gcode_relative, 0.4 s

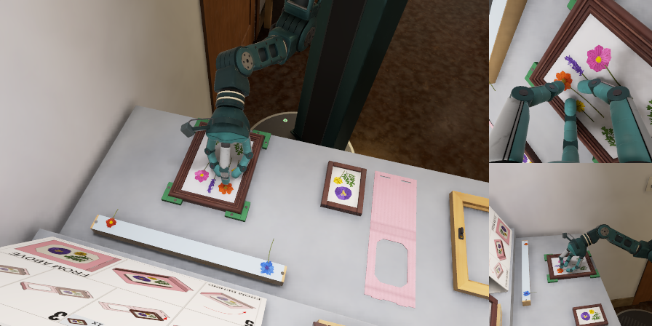R 507 235 27, 31 36 -88, -58 -66 -48, 23, tips 0 -19 153, 18 10 152, -17 10 152. Base. Camera 714 601 714, -31 -45 -84, -82 57 0

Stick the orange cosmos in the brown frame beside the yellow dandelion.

G91 G1 X12.8 Y8.5 Z7.8 A-2.9 B-2.4 C7.2 S22.6
M100 (index) -3.4 -1.5 -0.2
M100 (middle) 2.2 -0.4 -0.3
